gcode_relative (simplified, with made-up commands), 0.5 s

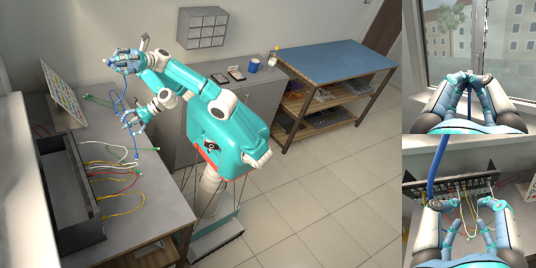R 508 -99 330, 76 -21 -61, -60 -57 -56, 46, tips 0 -30 123, 29 0 124, 0 30 123, -30 0 123. L 579 -29 687, 94 23 27, -3 -72 70, 4, tips 0 4 121, 6 0 122, 0 -14 122, -17 0 122. Base. Camera 876 798 1164, -50 -57 -66, -82 55 14

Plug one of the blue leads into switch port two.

T1 G91 G1 X-36.2 Y-36.7 Z0.0 A0.0 B0.0 C0.0 S46.4
T2 G91 G1 X0.0 Y0.0 Z0.0 A0.0 B0.0 C0.0 S0.0
